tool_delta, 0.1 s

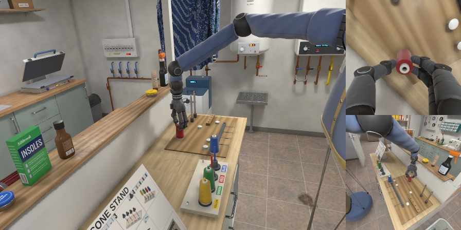R -8 644 1338, 0 100 0, 49 0 -87, 33, tips 0 -28 177, 15 27 178, -15 28 178. Base. Camera 1600, -3 39 92, 100 7 0

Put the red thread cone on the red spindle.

R498507480500500500485t500507498i500496499m500493498 B500500500
